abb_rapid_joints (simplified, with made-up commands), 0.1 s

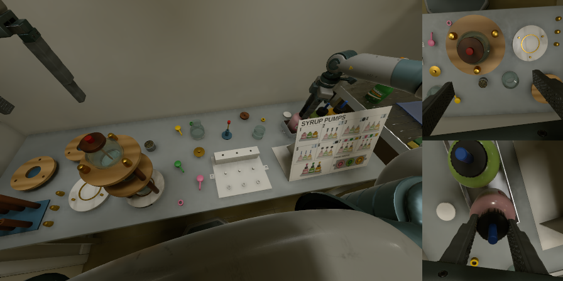R joints 93 76 -108 85 -88 75 130, 532 -630 943, 0 1 -100, -85 52 1, 47. L joints 130 51 -99 118 -57 98 -113, 454 258 1280, 0 0 -100, 0 100 0, 128. Torso joints 775. Base. Head -15 55. Camera 124 -20 1489, 55 -15 -82, -26 -97 0
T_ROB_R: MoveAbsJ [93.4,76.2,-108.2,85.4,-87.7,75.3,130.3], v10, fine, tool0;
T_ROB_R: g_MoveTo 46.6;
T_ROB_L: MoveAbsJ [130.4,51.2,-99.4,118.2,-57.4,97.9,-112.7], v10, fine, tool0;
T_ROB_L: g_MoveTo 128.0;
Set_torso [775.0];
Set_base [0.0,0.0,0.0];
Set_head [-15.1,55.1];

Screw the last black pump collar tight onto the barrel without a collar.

T_ROB_R: MoveAbsJ [92.8,76.5,-107.4,86.0,-88.4,75.1,162.7], v40, fine, tool0;
T_ROB_R: g_MoveTo 40.6;
Set_base [-0.1,0.0,0.0];
